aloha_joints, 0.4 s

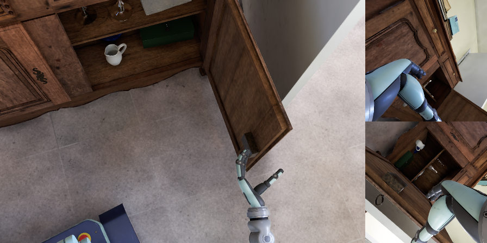R joints -45 12 62 101 145 -31 159, 178 -710 521, 50 -86 13, 87 48 -12, 96, tips 15 -10 124, 21 103 125, 4 105 126, -13 104 122. L joints 17 30 -48 63 0 62 111, 467 99 415, -12 -98 14, -92 5 -39, 96, tips 15 12 123, 21 -106 124, 4 -106 125, -13 -107 122. Torso joints 22. Camera 93 -348 1629, 27 -18 -95, -46 -89 4
[0.299, 0.522, -0.839, 1.100, -0.005, 1.090, 1.933, 1.00, 0.015, 0.012, 0.123, 0.021, -0.106, 0.124, 0.004, -0.106, 0.125, -0.013, -0.107, 0.122, -0.784, 0.206, 1.075, 1.768, 2.529, -0.543, 2.769, 1.00, 0.015, -0.010, 0.124, 0.021, 0.103, 0.125, 0.004, 0.105, 0.126, -0.013, 0.104, 0.122, 0.022]

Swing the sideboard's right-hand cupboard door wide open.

[0.299, 0.522, -0.839, 1.100, -0.005, 1.090, 1.933, 1.00, 0.015, 0.012, 0.123, 0.021, -0.106, 0.124, 0.004, -0.106, 0.125, -0.013, -0.107, 0.122, -0.820, 0.072, 1.086, 1.854, 2.530, -0.591, 2.732, 1.00, 0.015, -0.013, 0.123, 0.021, 0.106, 0.124, 0.004, 0.106, 0.125, -0.013, 0.107, 0.122, 0.022]
